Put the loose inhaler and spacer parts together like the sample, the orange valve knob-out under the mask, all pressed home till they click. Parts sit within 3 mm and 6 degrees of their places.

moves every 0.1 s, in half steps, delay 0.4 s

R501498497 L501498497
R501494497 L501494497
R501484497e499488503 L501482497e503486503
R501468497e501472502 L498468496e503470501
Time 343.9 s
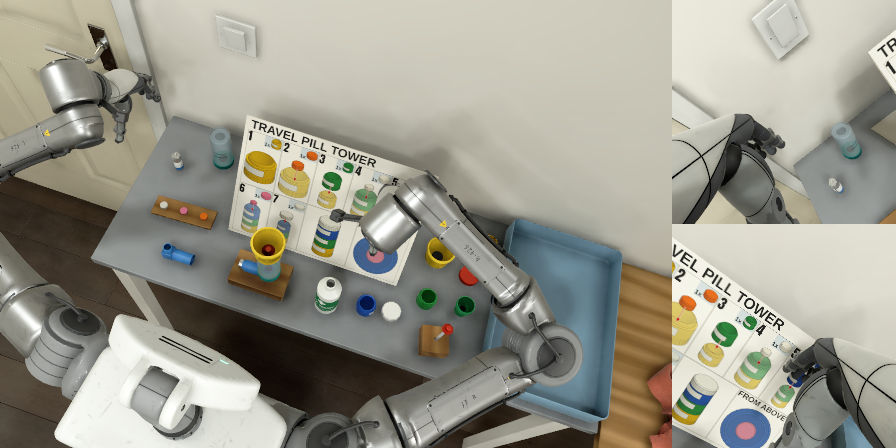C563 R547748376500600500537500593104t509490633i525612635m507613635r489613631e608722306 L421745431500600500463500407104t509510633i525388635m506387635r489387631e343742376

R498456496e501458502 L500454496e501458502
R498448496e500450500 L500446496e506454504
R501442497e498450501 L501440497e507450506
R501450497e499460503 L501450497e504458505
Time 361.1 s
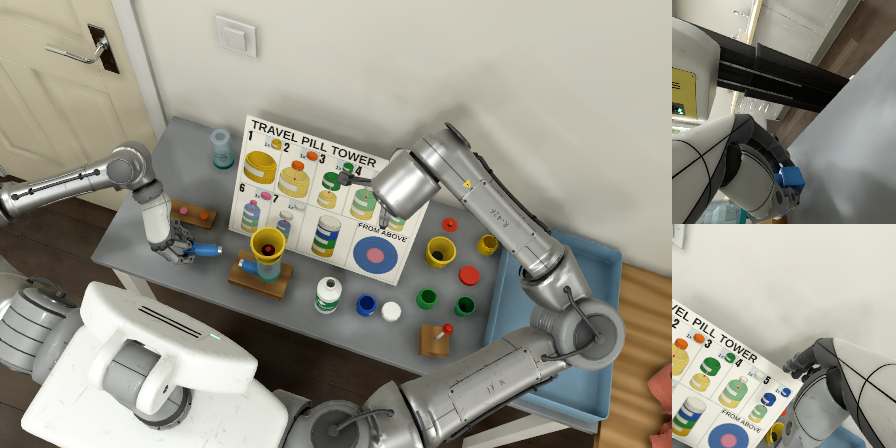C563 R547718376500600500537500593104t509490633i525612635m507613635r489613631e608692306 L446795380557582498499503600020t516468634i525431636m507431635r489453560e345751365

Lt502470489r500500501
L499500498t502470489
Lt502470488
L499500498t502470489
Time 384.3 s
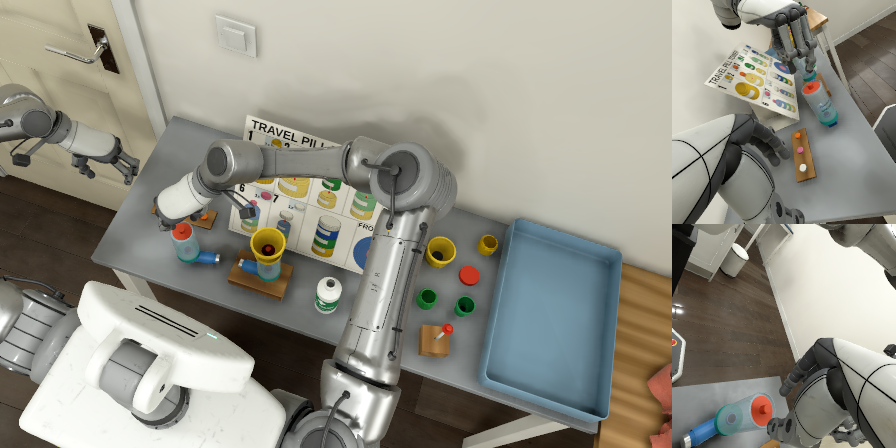C563 R449758378489597520411499454020t514525634i516575635m507547578r489544569e548672352 L405768409500600500400500499062t512489634i526411635m507410635r489457571e328687348

R614472482497494497500t498490499i500510500
R617478483t498489500i500510500
R622482485497496497500i500508500
R625488486498494496500
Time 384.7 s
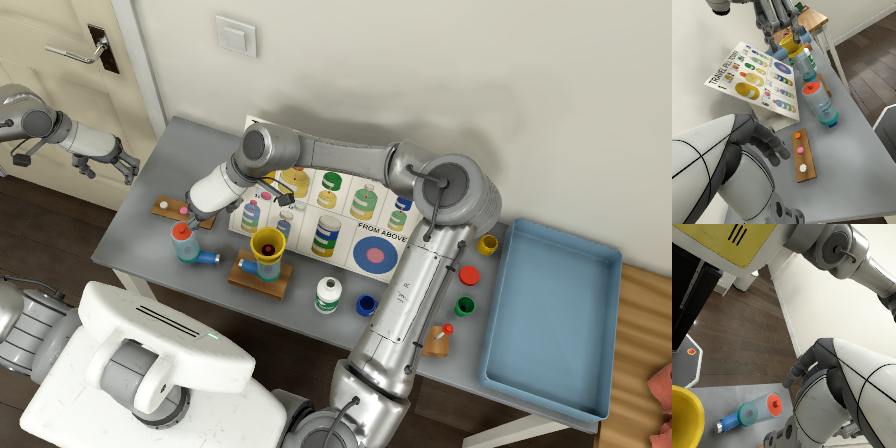C563 R465748376488598516414498449038t512513634i516587635m507547579r489544571e563667344 L405768409500600500400500499062t512489634i526411635m507410635r489457571e328687348

R626494487t500500499
R624500488498496496500t500501500e555506442
R622504489e546508446
R615508492497498497500e539512454
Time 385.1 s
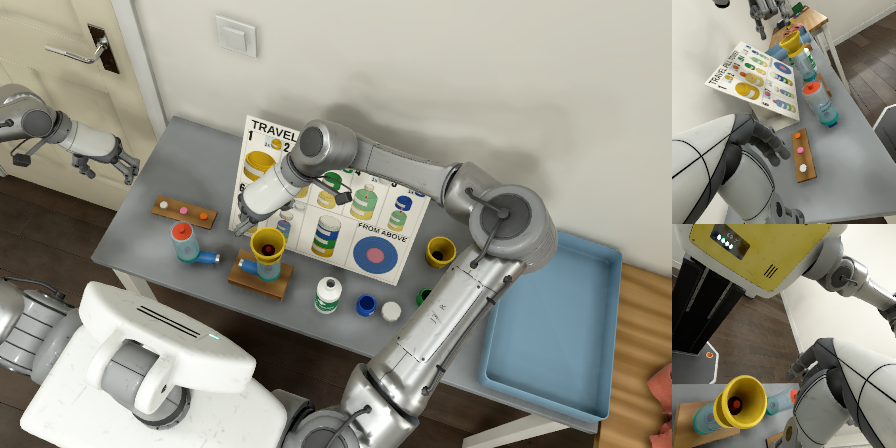C563 R492742372489598514416498445061t510497634i516603635m507547580r489544571e580666331 L405768408500600500400500499062t512489634i526411635m507410635r489457571e328687348

R607512494497498497500
R601514496
R599520497499498498500
R596524499499498498500
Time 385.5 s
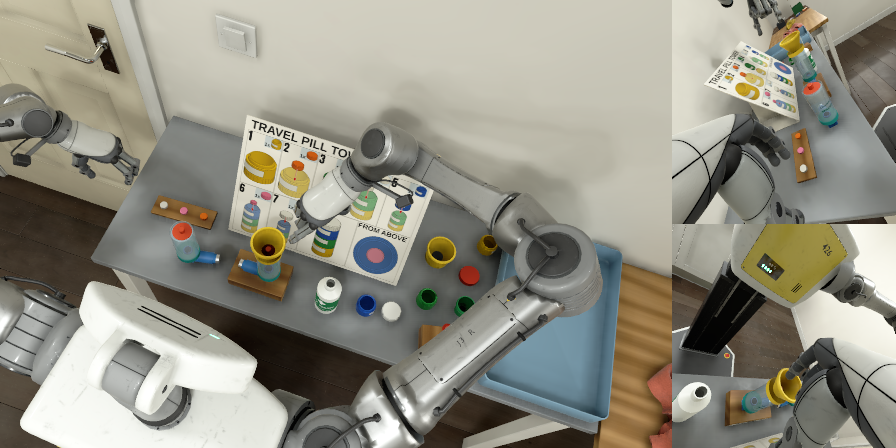C563 R515741370489598514418499443062t510497634i516604635m507547580r489544571e593667317 L405767408500600500400500499062t512489634i526411635m507410635r489457571e328687348

R592526500
R590530501500498496500
R589534504e509518496
R591542507499498498500e506524504
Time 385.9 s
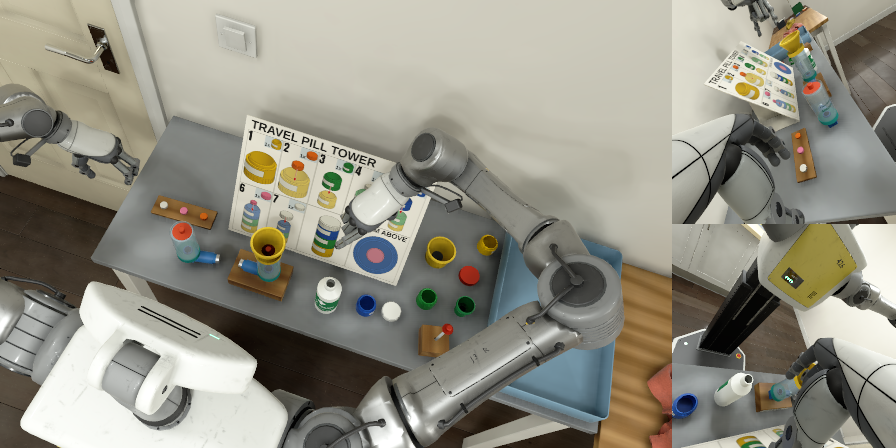C563 R540744369489599512419498442062t510498634i516604635m507547580r489544571e600671308 L405768409500600500400500499062t512489634i526411635m507410635r489457571e328687348

R591550512499498498500
R589558517
R586566521500498496500
R573570522
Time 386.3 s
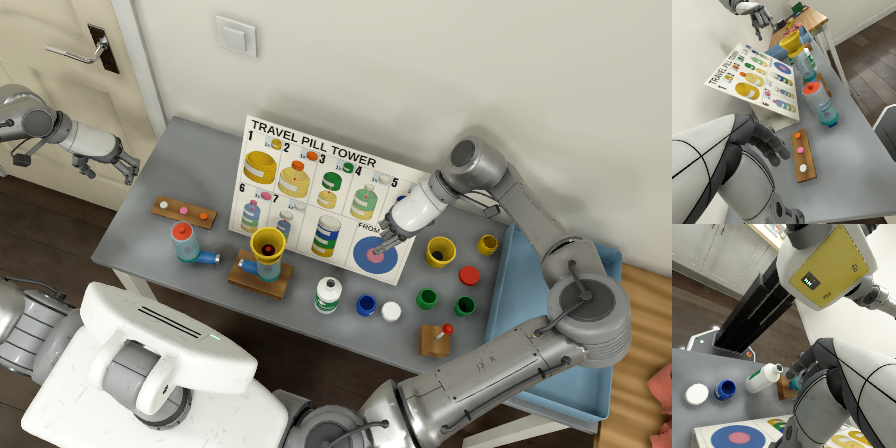C563 R559750370490599512420499441062t510498634i516604635m507547580r489544571e604676304 L405768408500600500400500499062t512489634i526411635m507410635r489457571e328687348

R560570526501498497500
R549574531
R543580533501498497500
R534572531
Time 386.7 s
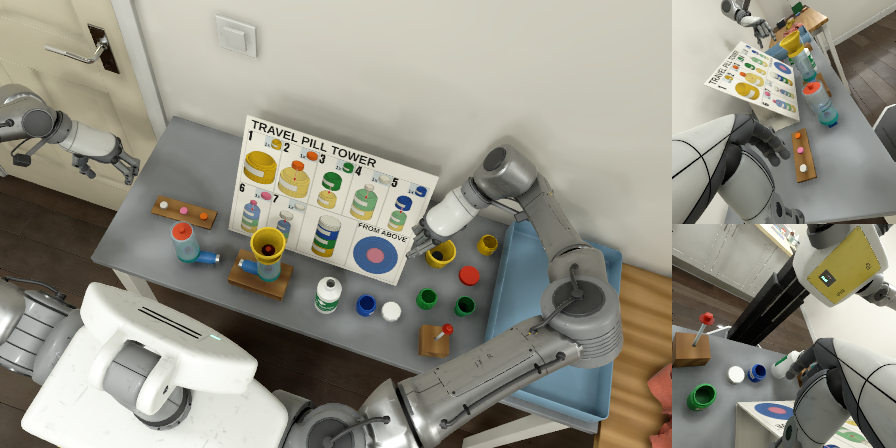C563 R578762374490599511420499439062t510498634i516604635m507547580r489544571e605684307 L405767408500600500400500499062t512489634i526411635m507410635r489457571e328687348

R521554523
R509532511501500497500
R503512503
hold
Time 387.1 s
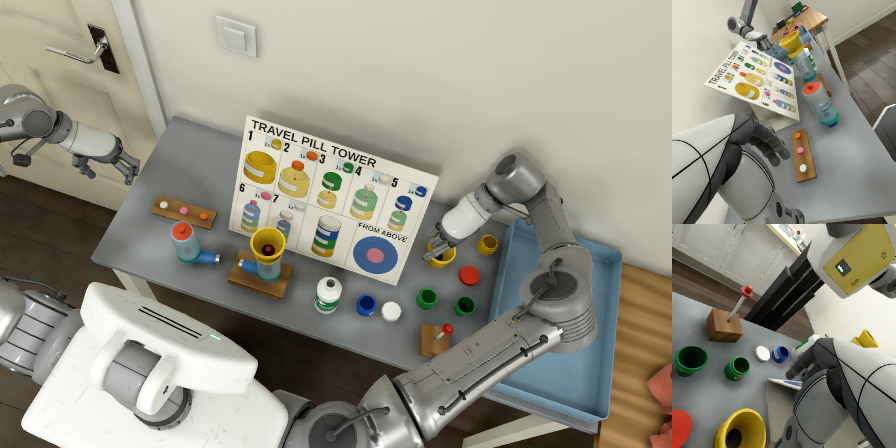C563 R589778380490599511421499438062t510498634i516604635m507547580r489544571e603696316 L405767408500600500400500499062t512489634i526411635m507410635r489457571e328687348

hold
hold
Ri501501500m500500501
Rt500498500i503503500m499502514
